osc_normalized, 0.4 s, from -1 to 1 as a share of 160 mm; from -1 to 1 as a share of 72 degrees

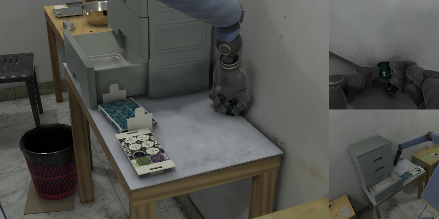R 970 -235 13, 22 20 -95, -50 86 6, 17, tips 0 -20 176, 15 19 177, -15 22 178. Base. Camera 224 -1342 695, 37 81 -46, 91 -42 0

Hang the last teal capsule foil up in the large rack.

[-0.077, 0.047, 0.051, 0.102, 0.036, -0.147, 0.97, 0.000, 0.000, 0.000, 0.000, 0.000, 0.000, 0.000, -0.007, 0.003, 0.000, 0.000, 0.000]
